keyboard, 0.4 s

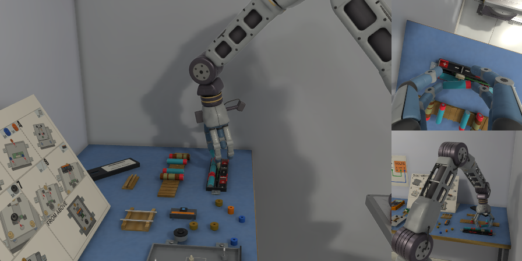R 69 433 1101, 16 98 9, 21 6 -98, 53, tips 18 -34 146, 18 35 147, -18 36 147, -18 -36 147. Base. Camera 492, 0 32 95, 100 0 0

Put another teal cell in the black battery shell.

> d19 f5 s30 e12 j9 x1 middle 0 -1 0 ring 0 1 -1
